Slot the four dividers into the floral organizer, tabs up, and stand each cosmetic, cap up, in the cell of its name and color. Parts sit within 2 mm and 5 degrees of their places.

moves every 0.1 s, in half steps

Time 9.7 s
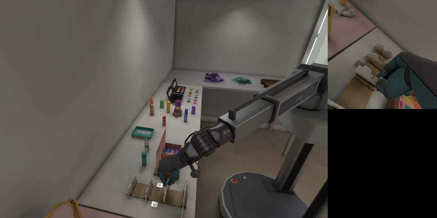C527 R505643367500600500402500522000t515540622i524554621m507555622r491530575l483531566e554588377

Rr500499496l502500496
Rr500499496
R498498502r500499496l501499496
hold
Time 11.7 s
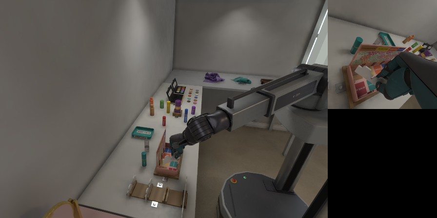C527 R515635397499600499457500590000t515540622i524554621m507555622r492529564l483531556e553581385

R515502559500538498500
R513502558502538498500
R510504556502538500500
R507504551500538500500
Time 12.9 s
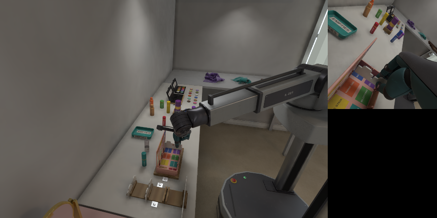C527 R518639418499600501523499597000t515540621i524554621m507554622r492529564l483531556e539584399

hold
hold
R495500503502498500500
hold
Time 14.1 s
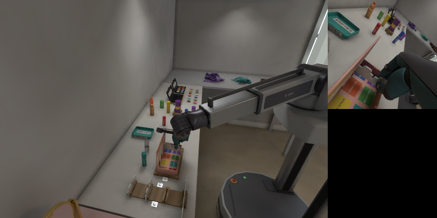C527 R517641418497600503520498598000t516540621i524554621m507554622r492529564l483531556e539586398

R500502502500502500500
R500504502500512500500
hold
R500504502500500500500
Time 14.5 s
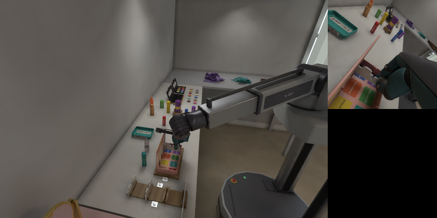C527 R517642418497600503525498597000t516540621i524554621m507554622r492529564l483531556e538587398

R500504502500494500500
hold
hold
R500500502
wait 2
R500508502
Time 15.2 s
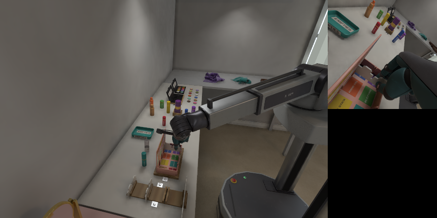C527 R517642418497600503522497597000t516540621i524554621m507554622r492529564l483531556e539588398

R500516502498498500500
R500520502
R500522502
R500520502
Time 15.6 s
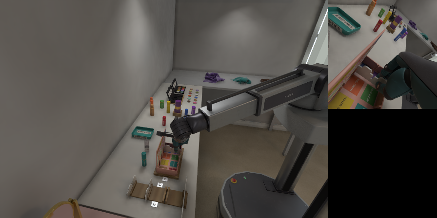C527 R517646418497600503521498598000t516540621i524554621m507554622r492529564l483531556e539591398

R502516502t501507498i499497499m499497499r500500499
Rt500502500i500499500m500499500
R500502502t500499500i500501500m500501500r499500500
Rr499500500
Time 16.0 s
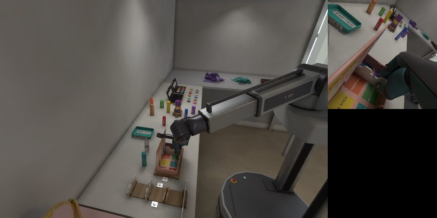C527 R518648419497600503521498598001t516539622i524555621m507555622r492529564l483531556e539592398

Rt500499499i500501500m500501499r500500499
Rm500501500r500500499
Rt500497500i500503501m500503500r501500500l500500501
R500500502t500495500i500506501m500506500r500500503l500499504
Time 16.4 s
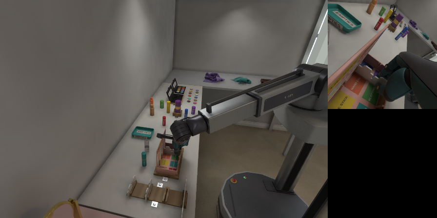C527 R518648419497600503521498598005t515537621i524557622m507557622r492528565l483531556e539593398

Ri500506501m500505500r500501506l500499507
Rt500497501m500504501l500500506
Rr499503506l500501509
R500498502t500497500i500502500m500503500r499502505
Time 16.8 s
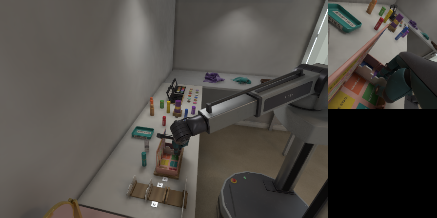C527 R518648419497600503521498598014t515533622i524562623m507562623r492530573l483531565e539593398

Rt500498500m499502500r499502504l500501505
R498498502r500500503l500501504
Rr500500502
hold
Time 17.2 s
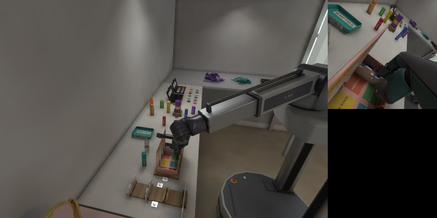C527 R517648418497600503521498598018t515531622i524563623m506564623r492531577l482532569e539592398

Rr500500501l500501502
hold
hold
hold
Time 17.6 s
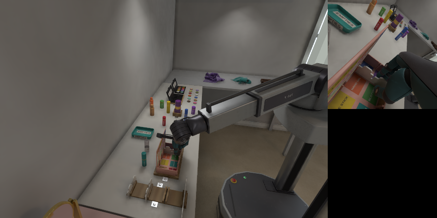C527 R517648418497600503521498598018t515531622i524563623m506564623r492532578l482532570e539592398

hold
hold
hold
hold
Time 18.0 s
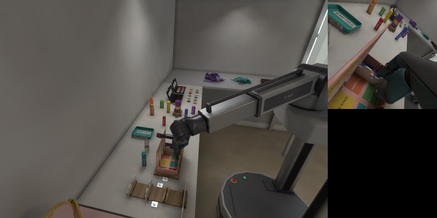C527 R517648418497600503521498598018t515531622i524563623m506564623r492532578l482532570e539592398

hold
hold
R500476502
R500454500500498500500t500502500i500499500m500499500
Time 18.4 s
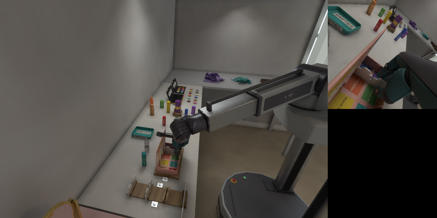C527 R517645418497600503521498598018t515531622i524563623m506564623r492532578l482532570e539591398

R499454496500488500500t500504499i499497499r500500499
R496468489500478500500t501508498i499495499m500497499r500499496l501499498
R493474476500468500500t500501500i500499500m501500500r500500499l500500501
R491476461498464500500t500503499i500499500m500498499r500500499l501500500
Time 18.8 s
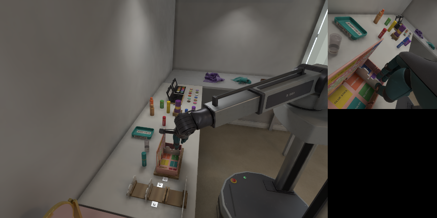C527 R517638414497600502504498600010t516536621i523560622m506562622r492531577l482532570e543584396

R485474449498462500500t499496501i500502500m500500501r500500501l500501502
R483474441500462500500
R482476434500462500500
R479476432500462500500
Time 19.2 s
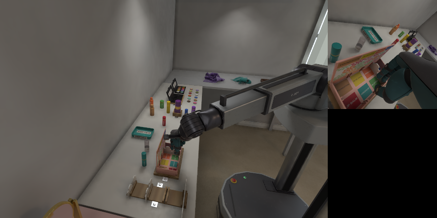C527 R513633401497600501476498597014t515533622i523561623m506562623r492531578l482532571e547579387

R476474435498462500500
R474474435498462500500
R473478438498462500500
R470480442500464500500
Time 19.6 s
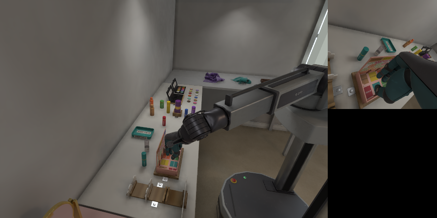C527 R508628387498600500451499587014t515533622i523561623m506562623r492531578l482532571e548575378

R469482448500464500500
R466486451498462500500
R466492459498462500500
R463498465500462500500
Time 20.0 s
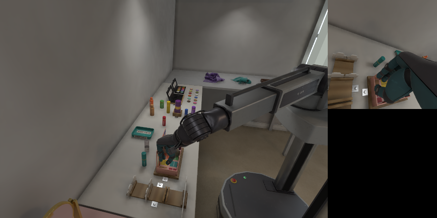C527 R501625377499600500429499571014t515533622i523561623m506562623r492531578l482532571e546572374

R462506471500462500500
R460512477500462500500
R461522483500462500500
R464530488500462500500
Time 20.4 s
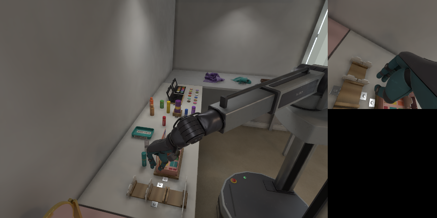C527 R493628372500600501412499548014t515533622i523561623m506562623r492531578l482532571e542575374

R467540492498462500500
R470546495498464500500
R480546499500468500500
R489540502500476500500
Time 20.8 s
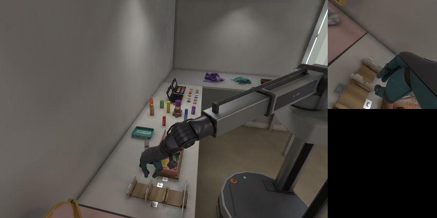C527 R488637370500600501403500525014t515533622i523561623m506562623r492531578l482532571e538582378

R497524503498486500500
hold
hold
hold
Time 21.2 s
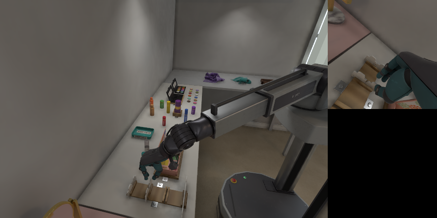C527 R488640370500600500402500521014t515533622i523561623m506562623r492531578l482532571e538585380

R498518502
R498536502
R498542502
R500538502
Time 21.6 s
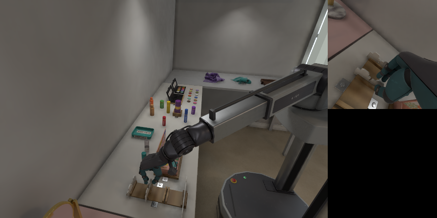C527 R488646370500600500402500521014t515533622i523561623m506562623r492531578l482532571e537590379

R500522502
R500508502500500502500
hold
Rt500504500i500497499m500496499
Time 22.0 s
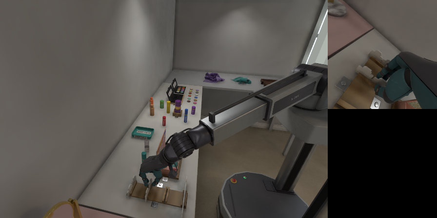C527 R488648370499600500402499521014t515533622i523561623m506562623r492531578l482532571e538593380

Rt500505500i500495499m500494500
Rt500505500i500497499
Rt500504500i501500500m500495500
Rt500504500i501500500m500494500
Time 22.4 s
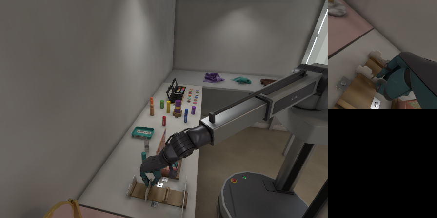C527 R488648370499600500402500521004t515538622i524558622m506555623r492531578l482532571e538593380

Rt500504500i500501500
Rt500499500m500500499
hold
Ri500501501m500500499
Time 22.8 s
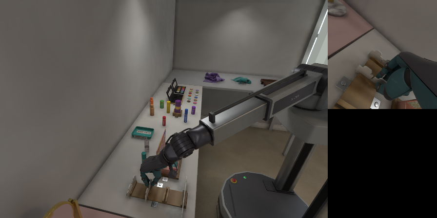C527 R488648370499600500402500521004t515538622i523559622m506555623r492531578l482532571e538592379

hold
Rm500501500
Ri500498500
Ri500496499
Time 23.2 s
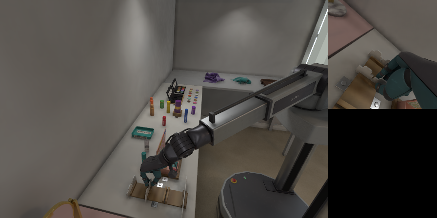C527 R488648370499600500402500521005t515538622i524559622m506556623r492531578l482532571e538593380

Ri500496499
Ri500496499
Ri500497499
Ri500497499
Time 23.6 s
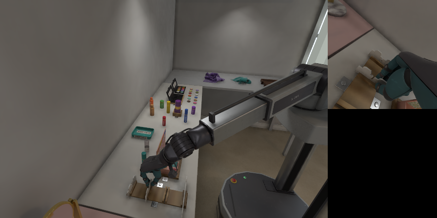C527 R488648370499600500402500521003t515537622i524554621m506556623r492531578l482532571e538593380

Rt501504499i499500500m500498500l501500500
Rt501509497i499499500m500496499r500499496l501499497
Rt501512496i499497499m500495498l502499496
R500494502t501509497i499495499r500499496
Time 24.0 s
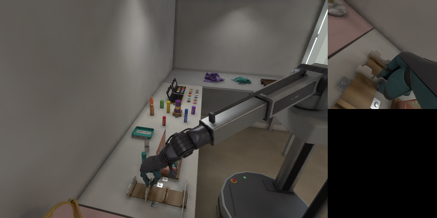C527 R488648370499600500402500521000t515540621i523555621m507555623r492531575l482531567e538593380

R500482502i499494498m499495497r500499496l502500496
R500474502r500499496l501499496
R498472502r500499496l501499496
R498480502i499496499r500499496l501499496
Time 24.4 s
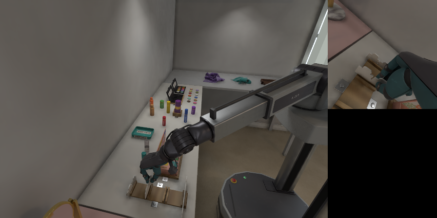C527 R488643370499600500402499521000t515540622i523554621m506554622r492529571l483530563e538589380

R500490502m500496499r500499496l501500496
Rr500499496
Rr500499496l500500498
Rm500496498r500499496l500500498
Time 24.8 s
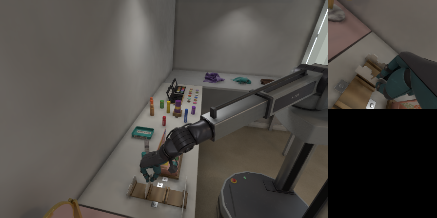C527 R488643370499600500402500521000t515540622i523554621m506554623r492528567l483530559e538588380

R500498502500506500500
R502492500500516500500
R507488497500526500500
R515486495500534500500t500509497r500501498l500501500
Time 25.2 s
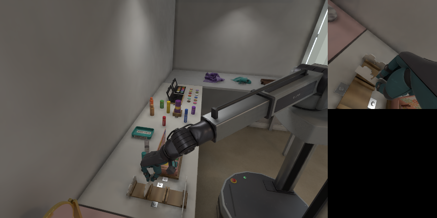C527 R489641370499600500406499534000t515540622i523554621m506554622r492528566l483530557e538587377

R523484497500538500500
R531482501500538500500
R537482509498538500500
R541484518498538500500
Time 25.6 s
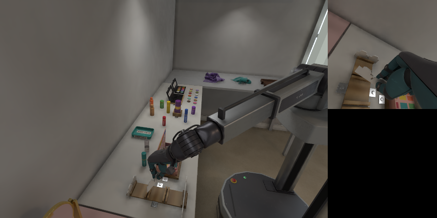C527 R496638370499600499419500559000t515540622i523554621m506554623r492529564l483531557e542584371

R543488528500538498500
R543490537500538498500
R543492545500538498500
R543492553498538500500
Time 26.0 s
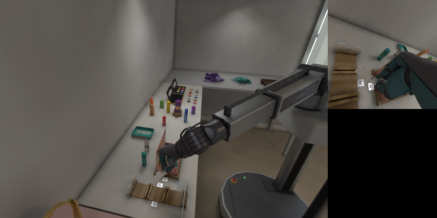C527 R505636378499600499439500579000t515540622i523554621m506554623r492529564l483531557e546582372

R540494558498538500500
R537496562500538498500
R533498563500538498500
R528500564500538498500
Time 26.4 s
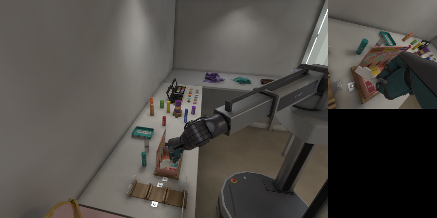C527 R513635391498600499462500593000t515540622i523554621m506554623r492529564l483531557e549580378

R523502563500538498500
R517502559500538500500
R513504552500538500500
R508506547500538500500
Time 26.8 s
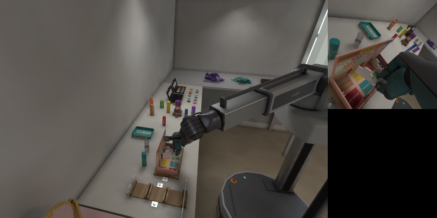C527 R516635402498600499489501599000t515540622i523554621m506554623r492529564l483531557e547581386

R502508537500538500500
R500510529500538500500
R500510518500534498500
R497510512500530498500
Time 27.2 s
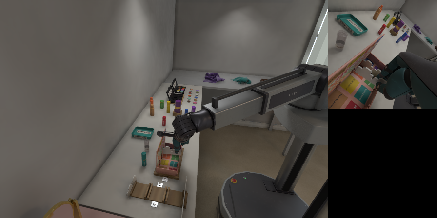C527 R516637407498600500515500599000t515540622i523554621m506554623r492529564l483531557e540582389

R499508506500520500500
hold
R500500502
hold
hold
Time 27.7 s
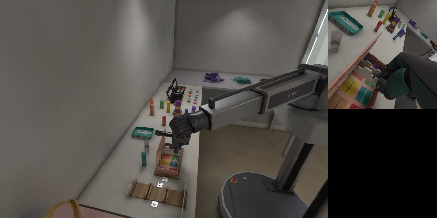C527 R516638407497600500521500598000t515540622i523554621m506554623r492529564l483531557e538583390

R493500503498502500500
R489502504497504497500
R489506504
R495506503
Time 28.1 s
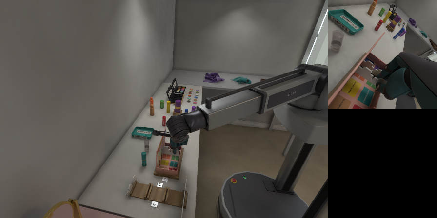C527 R514639408499600499523501597000t514540622i523554621m506554623r492529564l483531557e535584390

R500508502
R500508502
R498506500500496500500
R498504500500494500500
